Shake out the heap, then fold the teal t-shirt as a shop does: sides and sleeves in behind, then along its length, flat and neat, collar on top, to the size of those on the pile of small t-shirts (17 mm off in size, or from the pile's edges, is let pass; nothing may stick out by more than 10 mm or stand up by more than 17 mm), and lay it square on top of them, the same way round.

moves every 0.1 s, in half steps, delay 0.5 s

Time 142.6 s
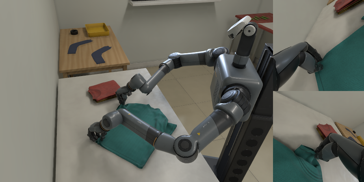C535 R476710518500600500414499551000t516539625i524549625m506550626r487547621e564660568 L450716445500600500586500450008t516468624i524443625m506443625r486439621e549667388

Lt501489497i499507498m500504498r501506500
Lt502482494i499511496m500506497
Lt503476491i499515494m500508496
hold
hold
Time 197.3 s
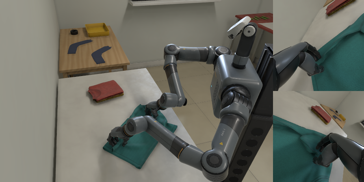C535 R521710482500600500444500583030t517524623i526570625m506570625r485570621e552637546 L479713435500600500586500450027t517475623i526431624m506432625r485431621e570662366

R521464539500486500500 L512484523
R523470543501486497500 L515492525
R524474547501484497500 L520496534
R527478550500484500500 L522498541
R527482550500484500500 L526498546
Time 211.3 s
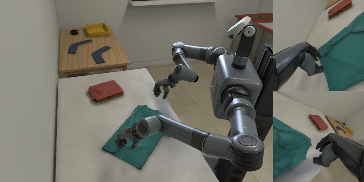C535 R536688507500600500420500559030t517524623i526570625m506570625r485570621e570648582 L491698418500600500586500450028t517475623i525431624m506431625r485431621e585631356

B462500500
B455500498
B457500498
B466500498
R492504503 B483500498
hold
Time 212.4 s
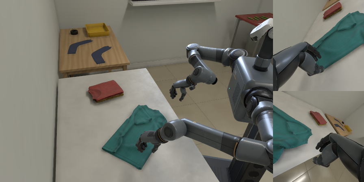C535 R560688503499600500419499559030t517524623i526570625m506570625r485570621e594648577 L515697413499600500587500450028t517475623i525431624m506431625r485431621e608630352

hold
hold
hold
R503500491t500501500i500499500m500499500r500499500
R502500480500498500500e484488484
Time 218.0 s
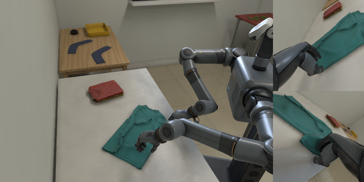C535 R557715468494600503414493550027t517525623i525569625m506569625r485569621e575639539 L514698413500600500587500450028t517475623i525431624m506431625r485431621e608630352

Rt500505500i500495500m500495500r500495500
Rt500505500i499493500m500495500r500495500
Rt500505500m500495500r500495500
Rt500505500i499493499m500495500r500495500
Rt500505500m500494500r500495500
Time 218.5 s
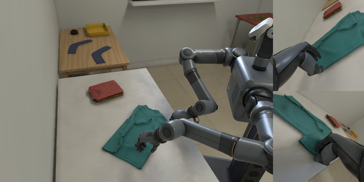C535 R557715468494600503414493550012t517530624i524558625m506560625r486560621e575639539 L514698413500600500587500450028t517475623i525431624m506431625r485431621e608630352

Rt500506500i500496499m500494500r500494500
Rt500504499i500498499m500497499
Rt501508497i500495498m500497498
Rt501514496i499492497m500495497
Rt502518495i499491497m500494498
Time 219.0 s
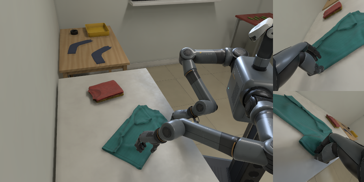C535 R556715468494600503414493550000t517536624i524551625m506553625r487553621e575639539 L514698413500600500587500450028t517475623i525431624m506431625r485431621e608630352

hold
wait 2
R498502501
hold
Rm500495497
hold
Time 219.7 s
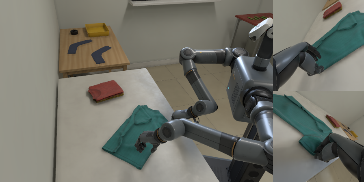C535 R556715468494600503414493550000t516537625i524550625m506550626r487548621e575639539 L514698413500600500587500450028t517475623i525431624m506431625r485431621e608630352

R499502503
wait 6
R500498500
R499494498500502500500
R501488496501504502500
R502484493501504502500e498492488
R503482491500504500500e497490486
R503482491500508500500e499494490
R501482489500510500500e496490482
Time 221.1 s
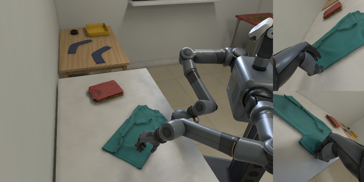C535 R556714468494600503414493550000t516538625i524550625m506550626r487548621e575639539 L514698413500600500587500450028t517475623i525431624m506431625r485431621e608630352

R500482487500510500500e497480478
R498482488500508500500e498482482
R498486488500508500500e499482479 Le498500501
R499492492500506500500e500480481
R498494494500504500500e500480487
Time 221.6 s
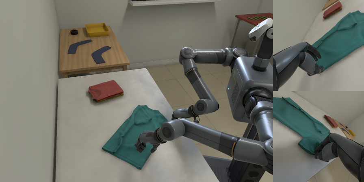C535 R557710466494600504417493555000t516538625i524550625m506550626r487548621e574638536 L514698413500600500587500450028t517475623i525431624m506431625r485431621e608630352

R499496496
hold
hold
hold
hold
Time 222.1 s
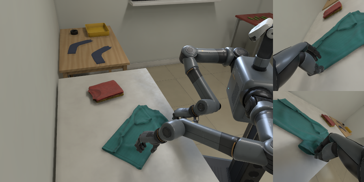C535 R556706463494600504421493561000t516538625i524550625m506550626r487548621e574632531 L514698413500600500587500450028t517475623i525431624m506431625r485431621e608630352

hold
R503494497
R504490494
R504484492e501484496
R502478493499498498500e503470495
R496470499499494496500e504460507
R487466506497490497500e505462522
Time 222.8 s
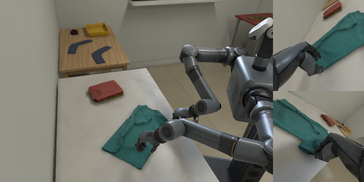C535 R556706462494600504422493562000t516538625i524550625m506550626r487548621e574631530 L514698413500600500587500450028t517475623i525431624m506431625r485431621e608630352

R481466513496490495500
R480468515498490494500
R477470514498488494500
R475472515496488495500
R475474515497488499500
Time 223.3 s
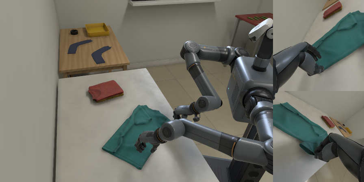C535 R556700461496600503419495559000t516538625i524550625m506550626r487548621e574625530 L514698413500600500587500450028t517475623i525431624m506431625r485431621e608630352

R475476515500486500500
R473476515500486500500
R472478518500486500500
R473484515500488500500
R477486514500490500500
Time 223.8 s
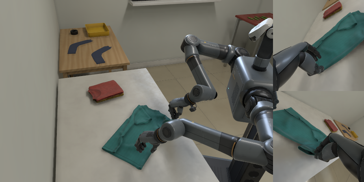C535 R550691465500600500413500550000t516538625i524550625m506550626r487548621e576620539 L514698413500600500587500450028t517475623i525431624m506431625r485431621e608630352

R483490512500492500500
R488494508500494500500
hold
hold
hold
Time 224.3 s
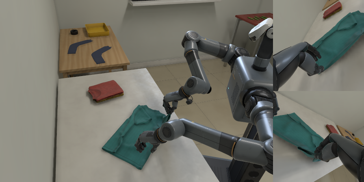C535 R543686469500600500408500538000t516538625i524550625m506550625r487548621e578617547 L514698413500600500587500450028t517475623i525431624m506431625r485431621e608630352

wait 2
R496498501500498500500 L500502500
R493498504500496500500 L499506498
R489498506500496500500e504492507 L497512497
R486498509500494500500 L497516497
R482496510500492500500 L497518497
R483498512498492501500 L496520495
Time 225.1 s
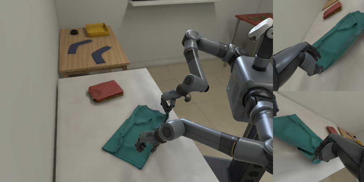C535 R541684470500600500406500535000t516538625i524550625m506550625r487548621e579616550 L514698413500600500587500450028t517475623i525431624m506431625r485431621e608630352

R481498513498492501500 L496520495
R480496511500492500500 L496520495
R482496510500492500500 L496518495
R486498509500494500500 L496516495
R490498508500496500500 L497512497
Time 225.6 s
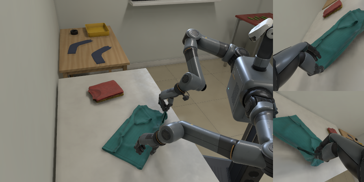C535 R537684472500600500405500530000t516538625i524550625m506550625r487548621e580615552 L513701412500600500587500450028t517475623i525431624m506431625r485431621e607634352

R493498504500496500500 L497508499
hold
hold
hold
L502504499500502500500
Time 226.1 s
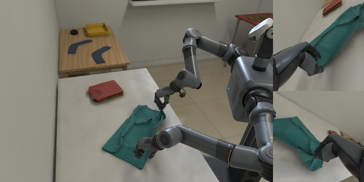C535 R532683475500600500403500523000t516538625i524550625m506550625r487548621e582616556 L512706411500600500586500450028t517475623i525431624m506431625r485431621e607638351

L503508501501502502500
L503512501501502502500
L503516503501504502500
L501518504503504501500
L501520504503504501500
L501520504501504502500
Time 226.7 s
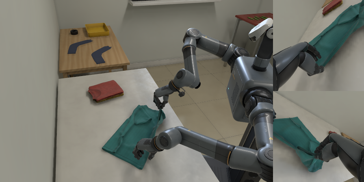C535 R531683476500600500402500521000t516538625i524550625m506550625r487548621e582616557 L512707411500600500586500450028t517475623i525431624m506431625r485431621e607639352

L503518503
L503514501501502502500
L500508500
L500504500
hold
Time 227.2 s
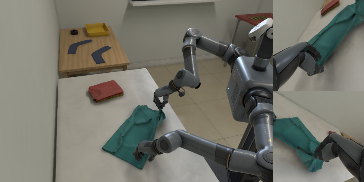C535 R531683476500600500402500521000t516538625i524550625m506550625r487548621e582616557 L512712412499600501585502447028t517475623i525431624m506431625r485431621e607642351

hold
hold
hold
hold
hold
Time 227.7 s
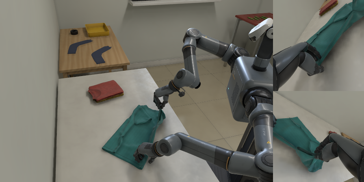C535 R531683476500600500402500521000t516538625i524550625m506550625r487548621e582616557 L512716412497600502584503445028t517475623i525431624m506431625r485431621e607644352

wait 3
L499500503t500495500i500503500m500505500r500506500
hold
L496500501i500503501m500505500r501506500
L496500501t500496500i500503501m500505500r501506500
L497500503i500504500m500505500r501506500
L497500503t500496500i499506500m500505500r501506500
L497500503t500496500i499506500m500506500r501506500
L497500503t500496500i499505500m500506500r501506500
L496500501t500496500i499506500m500506500r501506499
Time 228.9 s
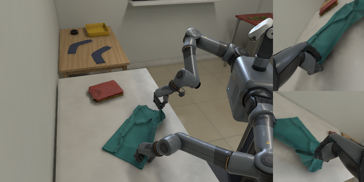C535 R531683476500600500402500521000t516538625i524550625m506550625r487548621e582616557 L512716412497600502584503445020t517471623i525434624m506436625r486436621e607645352

Lt500496500i499506500m500506500r501506499
L498502501t500496500i499507499m500506499r500505500
Lt500496500i499507499m500506500
L500500500t500495500i499506499
Lt500493499m500503499
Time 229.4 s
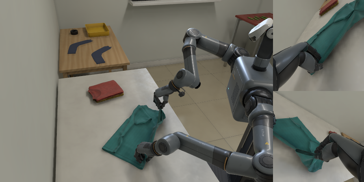C535 R531683476500600500402500521000t516538625i524550625m506550625r487548621e582616557 L511716413497600502584503445006t517466623i525441625m506444625r487446622e606647352

Lt500493498m500503498
Lt501488496i499507497m500504497
Lt501485495i499510496m500506497
hold
hold
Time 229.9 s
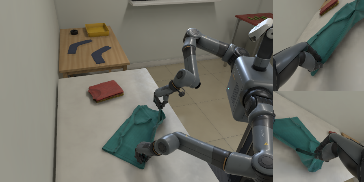C535 R531683476500600500402500521000t516538625i524550625m506550625r487548621e582616557 L510716413497600502584503445000t517464625i524448625m506451626r487452621e605647352

hold
R498500501 L500496500501500502500
R499500503 L501490502
L499484503503498501500
R499498503500498500500 L495478504503496501500
R497498503 L493474504501496504500
R497498503500498500500 L491472505501496504500
R497498503500496500500 L489474506503496503500
R495498504500496500500 L486474509504498505500
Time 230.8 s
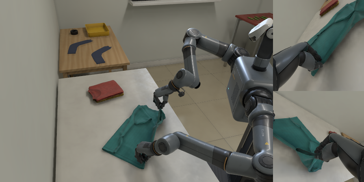C535 R531683476500600500402500521000t516538625i524550625m506550625r487548621e582616557 L511715413497600502584504445000t517462624i524448625m506451625r487452621e606646352

R494500506500496500500 L482478510504498507500
R492500507500496500500 L479480513504498507500
R492500507500496500500 L479484513502498506500
R490500508500494500500 L479490513502500506500
R490500508 L479492513504500505500
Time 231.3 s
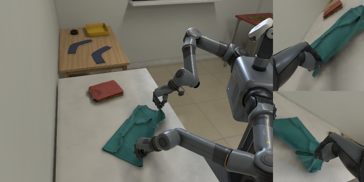C535 R530682477500600500402500519000t516538625i524550625m506550625r487548621e582616558 L508708415494600504585507448000t517462624i524448625m506451625r487452621e606644352

R490500508500498500500 L482494510504500505500
R491500505500498500500 L486496509
R495500504500498500500 L490498508501500504500
Li499509497
hold
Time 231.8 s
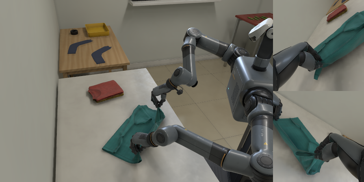C535 R528682478500600500401500515000t516538625i524550625m506550625r487548621e583616560 L503703418488599507585514450000t517462624i524448625m506451625r487452621e603648353

R500500500
hold
hold
hold
hold
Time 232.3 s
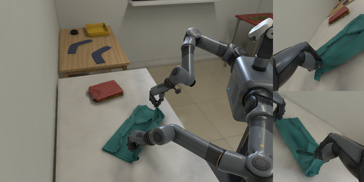C535 R526683480500600500401500513000t516538625i524550625m506550625r487548621e584617561 L499702420485598509585518450000t517462624i524448625m506451625r487452621e601651354

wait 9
R496502501500498500500 L498500501499500498500
R491502505 L494500502499500496500
R484504508500496500500 L491500505496500493500
R480508509500494500500e501502504 L490502508495500491500
R476512510500494500500e501502504 L490504508495500491500
R474512511498492501500 L489504506495500491500
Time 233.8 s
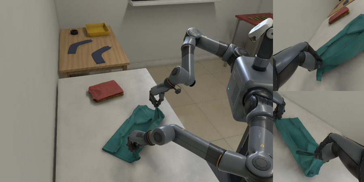C535 R526683480500600500401500513000t516538625i524550625m506550625r487548621e584617561 L499702420485598509585518450000t517463624i524449625m506451625r487452621e601651354

R474512511498492501500 L488504508492500490500
R475514513500492500500 L488504508492500490500
R477516512499492498500 L488506508494500489500
R478518509499494496500 L489506506494500487500
R478520509501494496500 L491508505492500488500
